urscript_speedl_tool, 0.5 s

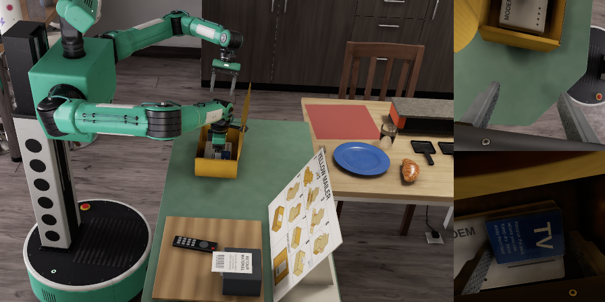R 19 1168 1595, 1 100 0, -6 0 -100, 92. L 21 1026 1854, -15 91 -40, -99 -12 9, 70. Base. Camera 1208, 2 58 81, 100 -4 0

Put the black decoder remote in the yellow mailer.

speedl(in_tool([0.002, 0.000, -0.038, 0.00, 0.00, 0.00]), a=5) # right
rq_move(41) # right
speedl(in_tool([0.000, 0.000, 0.000, 0.00, 0.00, 0.00]), a=5) # left
rq_move(93) # left
set_base([0.000, 0.000, 0.000])
